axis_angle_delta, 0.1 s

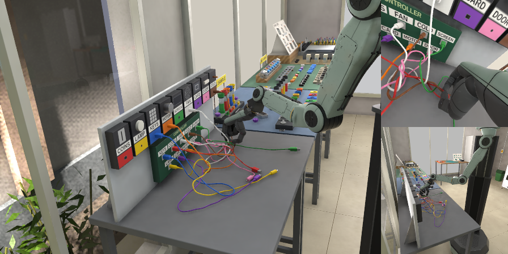R 245 -577 885, 15 10 -98, 52 -85 0, 0, tips 23 46 129, 25 63 131, 9 54 76, -14 52 68. Base. Camera 825 768 1550, -26 -89 -36, -95 31 -8

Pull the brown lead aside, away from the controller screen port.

position: 0.0 0.0 0.0; rotation: -0.80 -0.53 -0.29 0.1; thumb: 0.0 0.7 -0.4; index: 0.1 -0.6 -0.3; middle: 0.0 0.1 0.0; ring: 0.0 0.0 0.0
base: 0.0 0.0 0.0
